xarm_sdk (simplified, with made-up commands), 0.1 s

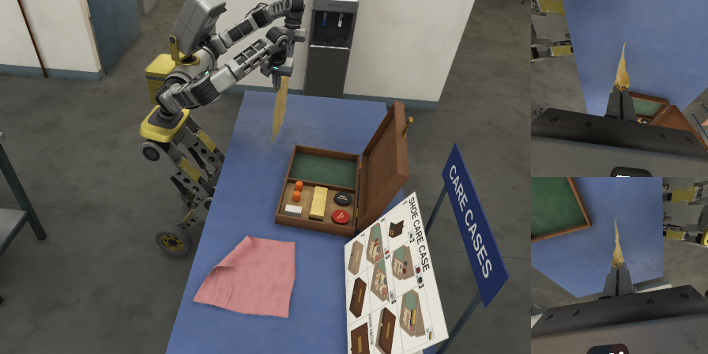R 449 -145 290, -1 25 -97, -100 -1 1, 2. L 450 95 290, 0 -25 -97, 100 1 0, 2. Base. Camera 690 -1477 1037, -15 73 -66, 97 23 3
right.set_servo_cartesian([449.5, -144.8, 290.4, 179.6, 14.5, -89.8])
right.set_gripper_position(15)
left.set_servo_cartesian([450.3, 95.0, 290.3, -179.9, 14.5, 90.5])
left.set_gripper_position(15)
base.move(0.0, 0.0, 0.0)

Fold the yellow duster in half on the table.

right.set_servo_cartesian([454.5, -145.3, 287.4, 179.7, 14.5, -89.8])
right.set_gripper_position(4)
left.set_servo_cartesian([455.4, 94.4, 287.3, -180.0, 14.5, 90.5])
left.set_gripper_position(1)
